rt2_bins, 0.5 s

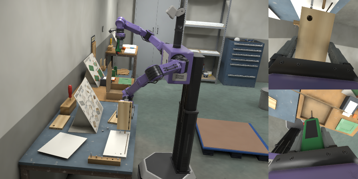R 479 -330 466, -1 1 -100, 38 -93 -1, 46. L 451 408 141, 13 90 -42, -99 14 0, 90. Base. Camera 570 1962 878, -10 -94 -33, -99 8 7

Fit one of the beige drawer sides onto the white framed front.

0 128 128 128 128 128 128 157 129 128 121 128 128 128 39 128 128 128
